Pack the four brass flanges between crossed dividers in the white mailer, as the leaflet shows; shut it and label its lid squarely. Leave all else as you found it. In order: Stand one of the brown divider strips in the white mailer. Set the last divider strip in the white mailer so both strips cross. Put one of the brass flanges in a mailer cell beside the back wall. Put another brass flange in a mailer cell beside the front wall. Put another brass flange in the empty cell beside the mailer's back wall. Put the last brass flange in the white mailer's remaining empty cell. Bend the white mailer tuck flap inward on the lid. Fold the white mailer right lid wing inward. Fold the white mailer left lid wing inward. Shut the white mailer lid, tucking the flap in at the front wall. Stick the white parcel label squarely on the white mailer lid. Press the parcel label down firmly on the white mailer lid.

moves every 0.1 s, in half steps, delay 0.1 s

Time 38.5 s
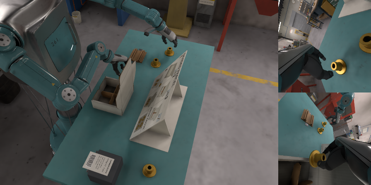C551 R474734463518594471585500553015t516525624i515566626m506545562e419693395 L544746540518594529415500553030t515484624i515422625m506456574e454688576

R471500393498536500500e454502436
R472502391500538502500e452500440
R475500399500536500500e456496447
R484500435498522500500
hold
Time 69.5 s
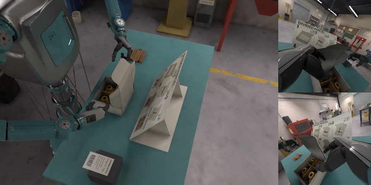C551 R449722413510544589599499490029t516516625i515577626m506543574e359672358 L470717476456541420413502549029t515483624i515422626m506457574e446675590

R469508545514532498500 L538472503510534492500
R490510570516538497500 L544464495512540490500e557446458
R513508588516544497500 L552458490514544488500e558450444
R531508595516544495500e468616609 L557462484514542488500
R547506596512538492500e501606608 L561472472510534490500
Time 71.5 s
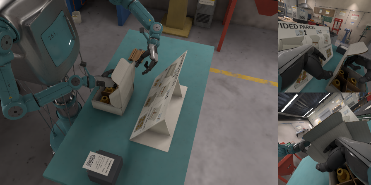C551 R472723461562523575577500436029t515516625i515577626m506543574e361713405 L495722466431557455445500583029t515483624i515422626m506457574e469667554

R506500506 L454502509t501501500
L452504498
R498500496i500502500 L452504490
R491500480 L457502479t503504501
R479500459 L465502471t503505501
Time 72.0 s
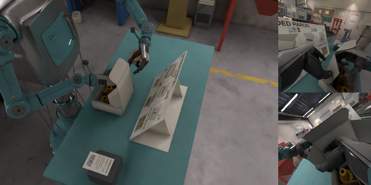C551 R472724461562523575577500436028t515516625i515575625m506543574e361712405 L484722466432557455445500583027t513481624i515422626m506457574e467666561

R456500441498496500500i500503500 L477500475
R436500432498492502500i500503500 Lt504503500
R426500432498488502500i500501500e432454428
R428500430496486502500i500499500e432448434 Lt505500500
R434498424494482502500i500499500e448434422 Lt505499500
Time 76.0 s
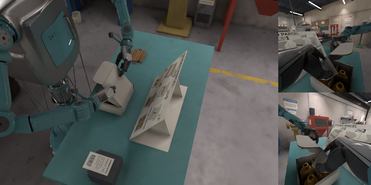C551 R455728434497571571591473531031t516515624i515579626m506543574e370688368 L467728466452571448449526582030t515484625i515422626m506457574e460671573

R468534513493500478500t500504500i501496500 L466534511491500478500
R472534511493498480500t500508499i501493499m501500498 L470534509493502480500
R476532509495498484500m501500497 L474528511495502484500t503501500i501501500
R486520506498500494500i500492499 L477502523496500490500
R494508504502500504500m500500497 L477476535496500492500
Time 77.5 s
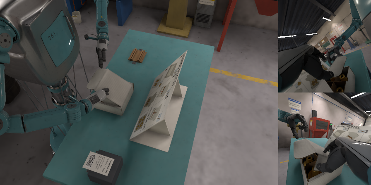C551 R448736437504573568588465532029t514517624i515578625m507543572e361692371 L445721468495573432477565572032t515486625i515421626m506457574e439684588

L483506459
Rt502501500
hold
R498502502i500499500 L500500502
hold
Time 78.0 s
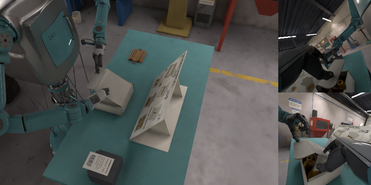C551 R448736437503573568588466532029t514516624i515578626m507543573e362691371 L443721463496573432477566572032t515486625i515421626m506457574e442686583

L500506500
R500502504i500498500 L500520502
L502528502
L506530498
L512528496
Rt502502500 L516524495t499502500
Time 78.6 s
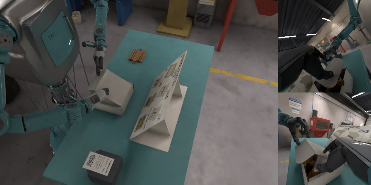C551 R448736437503573568588466532030t513515624i515577626m507543573e362692371 L443726463496573432477566572031t516484625i515421626m506457574e438690583

L516522495
L516522495500500500500t498503500
Rt502501500i500501500m500500501 L514520494
Rt503502500 L514518494t497503500
R502502500502502506500 L512516496t496502500
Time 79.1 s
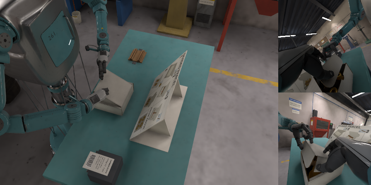C551 R448736437503573568588466533030t513515624i515577626m507543573e362692371 L447732462495573432477565572032t517485625i515421626m506457574e434695580

R498506502506502514500 L504518500
R496510504507500520500t504503500 L502520502t495501500
R494512504509500522500t504504500 L498522502t495501499e470520493
R494512504507500522500 L500520502t495501499e472518493
R496514504507500520500t505504500 L500516502t495501499e478514493
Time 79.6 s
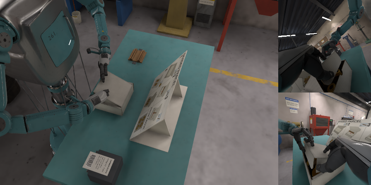C551 R446738437493569572593477530031t513515624i515578626m507543574e364691370 L447737462495573432477565572033t516486624i515421626m506457574e428699578

R496516504507500520500t505504500 L500512500
R496518504505500520500i500498500 L500510500
R496516504505500518500t504500500i500502500 L498498502500500500500
R496516504505500518500t503499500 L490482506500498502500t496497500
R496514504505500518500i499502499 L488480504504492506500t497496500
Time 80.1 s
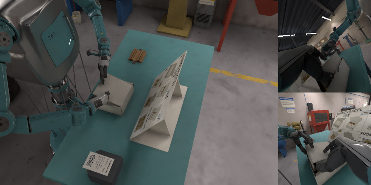C551 R445740438483562576595491529031t516515625i516580626m507543574e367692371 L446739462495573432476565572036t514489624i515421626m506457575e427700579

R498512504505500518500t502499499i498502499 L488494502508484514500t498496501
R498508504504500514500t502499500 L492508502509478520500t502498501
R498506502 L492516502509474524500t503500501
Rt501500500 L492516502509472524500
Ri500501501 L492516500511474524500t502500500
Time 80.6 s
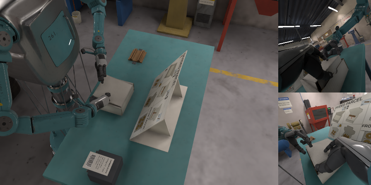C551 R445741438476557578596499529035t518513624i515581625m507543574e369692372 L444740463495577437454554570032t513486625i515421626m506457575e435695579

R496498494t499500500e502490490 L492520500511480520500e516498487
R493490480t498500500 L496526502509490516500
R485476460 L496530502505498516500
R478462439t498500500i500499500 L496532502505500516500
R490464428494504498500t499505500i500495500 L496528502506500512500
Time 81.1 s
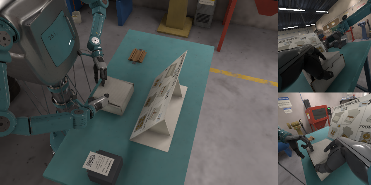C551 R442738432476558578596500529035t516513624i515582626m507543574e365687367 L442746463488580442437540567032t515485625i515420626m506457575e438695576

R518482425482510493500t499511500i500489500 L498522500504500508500
R540494427474516489500t499512500i500488500 L498506502502500506500
R548498430470520487500t500511500i501488500 L498482506i500503500
R548496430470520485500t500501499i500496499 L502460512502500502500
R546496429472520485500t501506499i501491498m500500498 L507444516i500501500
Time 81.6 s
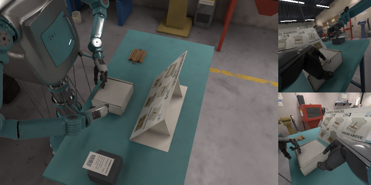C551 R450735413491573568598496517016t515525624i515569626m507543574e364679361 L441746464484581444435534568032t515485625i515421626m506457575e440693577

R544494429472522485500t500501500i500498500m500500501 L525448521504502502500t501495500i500505500
R542490431474522485500t500502500i500496500m499500500 L549466526508504504500i500505500
R540486433477524483500t501507499i501493499m500500498 L567480528510504508500t500495500i500505500e556430508
R538484433479526481500t500499500i499500500m500500501 L575486528510504508500t500495500i500506500e556426504
R536482433479526479500t500500501i500503501m500500501 L577488529510504508500t500495500
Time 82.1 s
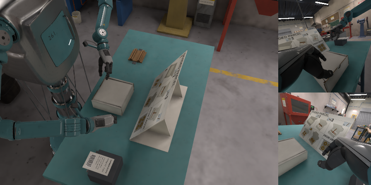C551 R462733393514586549599484499008t516529623i516562624m506543572e364674359 L452737471479583449435527571024t515481625i515426626m506457574e452677581

R534480433481524479500i499505501 L575488528510506508500t500499500i500502500
R530478435481524479500 L575486526510506508500t500494499i500506499m500500499
R524480437483524477500 L575486526510504508500t500498500i500501500m500499500
R520480441483524475500 L559490522508502506500
R514478440485524475500 L530494511
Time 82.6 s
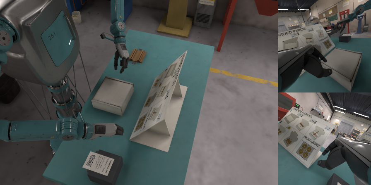C551 R471728377538588530593466484012t515528625i515566625m506543574e361675359 L470734478471585456437518575016t515475624i515432625m506457574e461661579

R506478442485524475500
R500480444485524473500 Lm500501500
R494484448485524471500 L500500500
R482488449485524471500
R465494457483522473500
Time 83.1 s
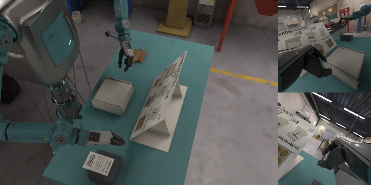C551 R473721360564577506575440470012t515528625i515566625m506543574e352692373 L474733479470585458437515576017t515476625i516431626m506457574e463657578

R449502464483520473500
R435512474483516473500
R424520484485514477500
R418528497486510486500
R414536511488504492500
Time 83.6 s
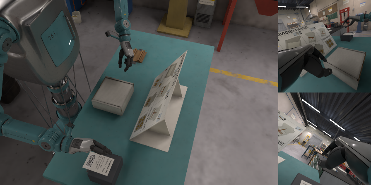C551 R457723352578560485555422471012t515528625i515566625m506543574e338701390 L474733479470586458437515576017t515476625i516431626m506457574e463657578

R411542521490500496500
R411546525492498500500
R411546529492498502500
R409546529492498502500
R429536524494498500500
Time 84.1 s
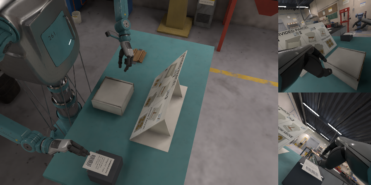C551 R433734358579557480553418478012t515528625i515566625m506543574e322697400 L474733479470586458437515576017t515476625i516431626m506457574e463657578

R466518513
R494506502
hold
R502500500
R504502500
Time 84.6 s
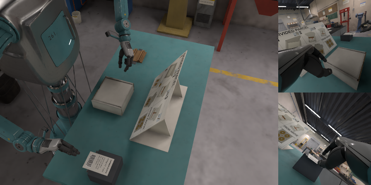C551 R426737360580557480553418480012t515528625i515566625m506543574e320696402 L474733479470586458437515576017t515476625i516431626m506457574e463657578

R520512493
R538524485500500502500
R545526483
R538522487
R532520489
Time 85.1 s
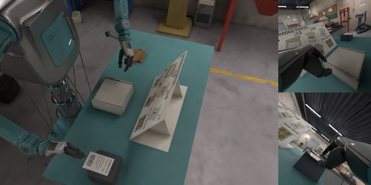C551 R433741358579557480554418480012t515528625i515566625m506543574e327700399 L474733479470586458437515576017t515476625i516431626m506457574e463657578

R528520489
R518512493
hold
hold
Rt500505500i500497500
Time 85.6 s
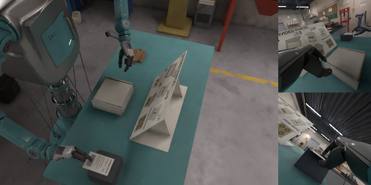C551 R439745355579558480554418480012t515528625i515566625m506543574e333702397 L474733479470586458437515576017t515476625i516431626m506457574e463657578

Rt500507500i500495500
hold
Rt500506500i501495500
Rt500505500i501495500
Rt500505500i501495500
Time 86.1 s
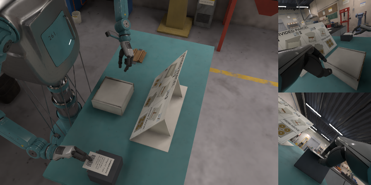C551 R439745355579558480554418480003t516534625i516561625m506543574e333702397 L474733479470586458437515576017t515476625i516431626m506457574e463657578

Rt499505500i500495500
Rt499506500i500495500
R500498500
R494484502t501505498i501496498
R488470506t501508496i501492496m500500497
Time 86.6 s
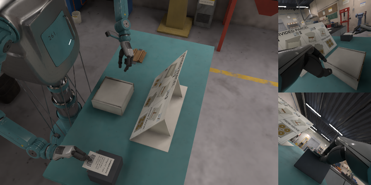C551 R438744356579557480554418480000t515541625i516556626m506543574e332702397 L474733479470586458437515576017t515476625i516431626m506457574e463657578

R482460507t502510495i502489495
R480454507i502491497m500500497
R476444509t501508497m500500497
R474436509m500500497
R474434509i501492497m500500497
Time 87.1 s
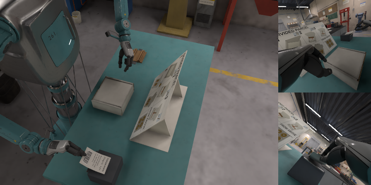C551 R434734357579558480554419480000t516543623i517553625m506543571e324698399 L474733479470586458437515576017t515476625i516431626m506457574e463657578

R478436509m500500497
R486458506
Rt501509497m500500497
hold
Rm500500497
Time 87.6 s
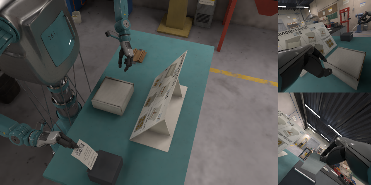C551 R429721359579558480554419480000t515542624i517553625m506544566e316692400 L474733479470586458437515576017t515476625i516431626m506457574e463657578

hold
B499504500
Rm500501499 B496514500
B493528500
R500496508 B490542500
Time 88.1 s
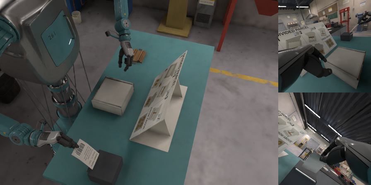C551 R429722361579558480554418480000t515542624i517553625m506544564e317692402 L474733481470586458437515576017t515476625i516431626m506457574e463657580

B488551500
B487554500
B487553500
B489547500
B491538500
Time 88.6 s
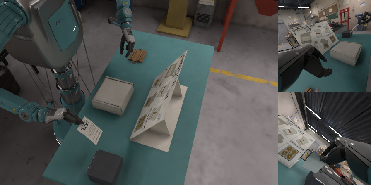C551 R431721390579558480554418480000t515542624i517553625m506545563e318692430 L475733510470586458437515576017t515476625i516431626m506457574e465657608

R500502496500498500500 B494525500
B498510500
hold
hold
hold
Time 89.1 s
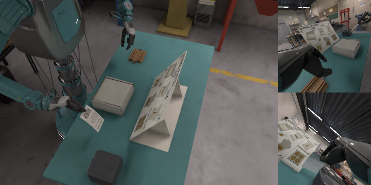C551 R432722401579558480554418480000t515542624i517553625m506545563e319692441 L476733521470586458437515576017t515476625i516431626m506457574e466657620

hold
hold
hold
hold
hold
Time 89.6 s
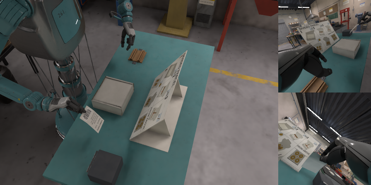C551 R432722401579558480554418480000t515542624i517553625m506545563e319692441 L476733521470586458437515576017t515476625i516431626m506457574e466657620

hold
R517502541 L499500480
R535502579 L497500458
R545502598 L498500450
R545502598 L498500452
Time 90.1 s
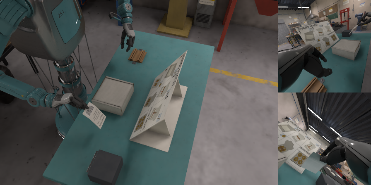C551 R436722412579557480554418480000t515542624i517553625m506545563e321698451 L475733516470586458437515576017t515476625i516431626m506457574e468659615

R543502597 L498500450
R541502597500500500500 L498500450500502500500
R543502597 L498500450
R543502597500500498500 L498500450
R543502597 L498502450
